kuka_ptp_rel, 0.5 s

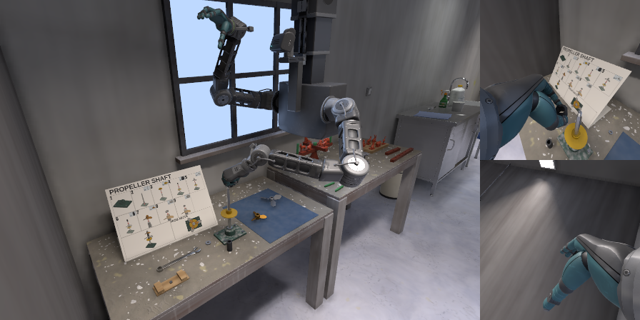R joints 97 11 -34 92 35 -76 37, 566 4 936, 70 42 -57, 56 18 81, 96, tips 15 -12 123, 21 106 124, 4 106 125, -13 107 122. L joints 48 39 -57 105 59 -54 44, 541 27 318, -16 -47 -87, -94 34 -1, 10, tips 15 -30 124, 15 -63 125, 7 -45 63, -10 -43 56. Torso joints 488. Base. Camera 1126 895 851, -55 -74 -37, -79 61 -3

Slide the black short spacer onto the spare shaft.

R: PTP_REL {A1 0.00, A2 -0.04, A3 -0.02, A4 -0.02, A5 -0.05, A6 0.03, A7 0.05}
L: PTP_REL {A1 -0.95, A2 -4.52, A3 -2.09, A4 0.64, A5 -7.33, A6 -0.65, A7 5.24}
L: GRIP(0.0)
